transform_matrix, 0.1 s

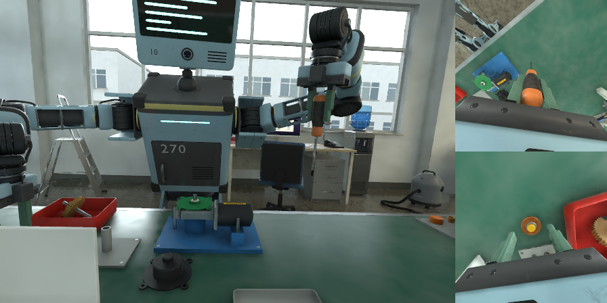R 495 -337 47, 0 0 -100, -100 2 0, 64. L 430 361 329, -1 -1 -100, 72 69 -1, 29. Base. Camera 995 107 318, -99 6 -15, 5 100 4
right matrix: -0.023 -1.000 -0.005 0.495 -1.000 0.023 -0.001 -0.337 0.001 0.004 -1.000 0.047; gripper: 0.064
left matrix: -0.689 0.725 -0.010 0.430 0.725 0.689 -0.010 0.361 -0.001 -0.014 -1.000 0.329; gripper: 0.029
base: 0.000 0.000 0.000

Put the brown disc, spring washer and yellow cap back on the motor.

right matrix: -0.015 -1.000 0.004 0.495 -1.000 0.015 0.001 -0.336 -0.001 -0.004 -1.000 0.045
left matrix: -0.689 0.725 -0.010 0.430 0.725 0.689 -0.010 0.362 -0.001 -0.014 -1.000 0.329; gripper: 0.000
